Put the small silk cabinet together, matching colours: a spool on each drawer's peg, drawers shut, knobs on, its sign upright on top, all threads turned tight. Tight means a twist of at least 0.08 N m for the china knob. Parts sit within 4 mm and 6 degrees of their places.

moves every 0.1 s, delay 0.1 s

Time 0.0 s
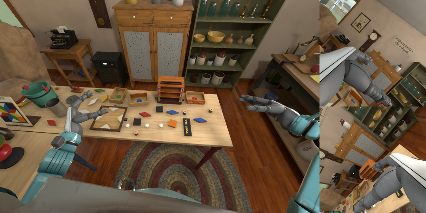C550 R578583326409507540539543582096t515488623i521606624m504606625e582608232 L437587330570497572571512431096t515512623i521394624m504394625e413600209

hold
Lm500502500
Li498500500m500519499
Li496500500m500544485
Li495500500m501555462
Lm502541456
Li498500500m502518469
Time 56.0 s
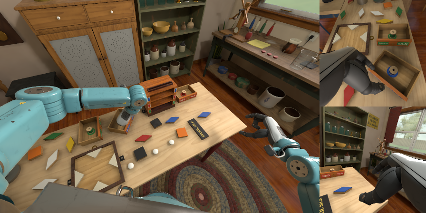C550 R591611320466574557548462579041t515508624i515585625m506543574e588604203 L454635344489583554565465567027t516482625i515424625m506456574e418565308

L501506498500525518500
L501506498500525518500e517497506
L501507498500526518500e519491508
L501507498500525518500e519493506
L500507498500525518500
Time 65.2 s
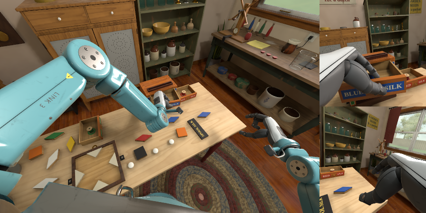C550 R591611320466574558548461579041t515508624i515585625m506543574e588604205 L509617363544570556545537419019t515491627i519460619m506455563e453540317

hold
hold
hold
Li500503499
L495499511
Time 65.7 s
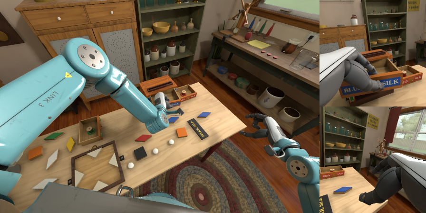C550 R591611320466574558548461579041t515508624i515585625m506543574e588604204 L510618360546572553543534417010t515480627i518456621m506455563e453539316

L496499508
L498499505i501504498
L499499502
L499499501t503469492i501506497
Lt503471492i502509495
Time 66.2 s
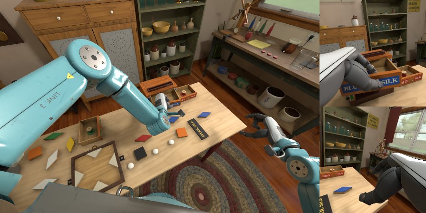C550 R591611320466574557548462579041t515508624i515585625m506543574e588604203 L511618358545571554544535417007t514475626i518452623m506455563e455540315

Lt503474493i502511495
Li501512494
L498498504502499500500
hold
hold
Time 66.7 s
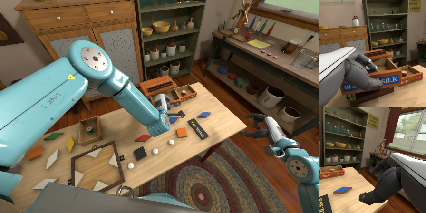C550 R591611320466574557548462579041t515508624i515585625m506543574e588604203 L511618358544571555544536418006t515475626i523452623m506455563e455540315

L502497503501498500500
L505497502501497500500e503505499
L507497502501496500500e502509499
L507498501501496500500t505475493i497513493e502510499
L508498501501496500500
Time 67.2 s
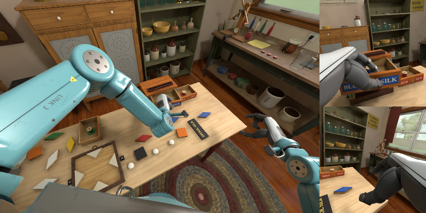C550 R591612320466574557548462579041t515508624i515585625m506543574e588604203 L513618357542571557548536420006t514474626i521451624m506455563e456543315

L507498501501497500500
L504498502501498500500
L501499502t507476494i503513494
hold
hold
L500499502501499500500
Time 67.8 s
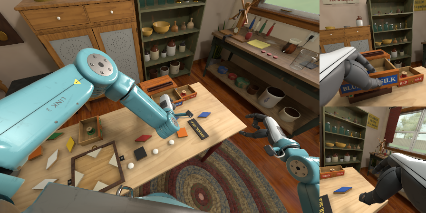C550 R591611320466574557548462579041t515508624i515585625m506543574e588604203 L515618357540571558550536421005t514472626i517450624m506455563e458544314

L500499501501496500500
L500499499501494500500t505478494i503514493e501509499
L500499500501494500500
L499500502e498509499
L498499504501498500500t504481495i502513494e496505500
